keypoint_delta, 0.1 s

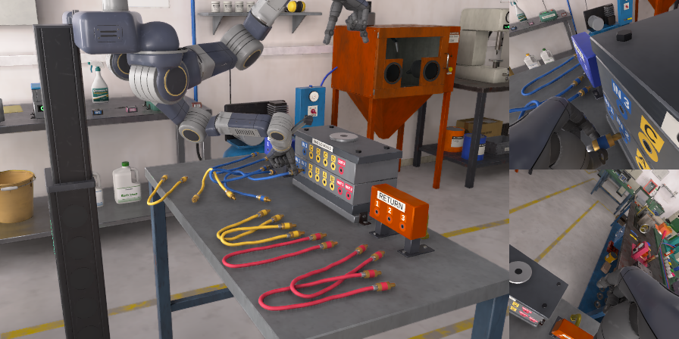R 237 74 1318, 0 100 0, 92 0 40, 72, tips 15 -12 123, 15 106 124, 6 43 74, -10 40 66, -21 39 60. L 127 516 1591, 39 91 15, 37 0 -93, 4, tips 17 -33 125, 15 -61 126, 6 -45 63, -10 -43 56, -22 -42 51. Base. Camera 1445, 0 31 95, 100 0 0

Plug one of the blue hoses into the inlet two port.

R500500500504500502496500498t500500500i500500500m500500500r500500500l500500500 L501500499498500505502499497t503479492i504521492m500500500r500500500l501501501 B500500500
